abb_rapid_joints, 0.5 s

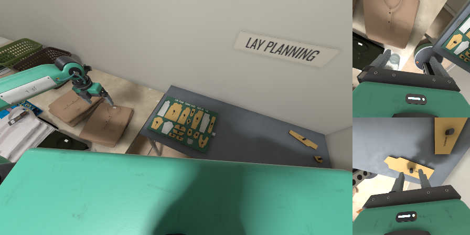R joints 63 111 -124 100 90 -30 -21, 129 -697 50, 1 0 -100, 13 -99 1, 40. L joints 69 77 -77 113 -97 85 -144, 485 437 250, 0 0 -100, 0 -100 0, 110. Torso joints 820. Base. Camera 120 4 746, 52 4 -86, 7 -100 0
T_ROB_R: MoveAbsJ [63.2,111.1,-124.2,100.4,90.5,-29.6,-21.4], vmax, fine, tool0;
T_ROB_R: g_MoveTo 39.7;
T_ROB_L: MoveAbsJ [68.6,77.1,-76.8,112.8,-97.3,84.7,-144.4], vmax, fine, tool0;
T_ROB_L: g_MoveTo 110.0;
Set_torso [820.2];
Set_base [0.0,0.0,0.0];

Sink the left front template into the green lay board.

T_ROB_R: MoveAbsJ [63.3,110.2,-125.4,99.4,91.0,-28.3,-21.9], vmax, fine, tool0;
Set_base [0.0,0.1,0.0];
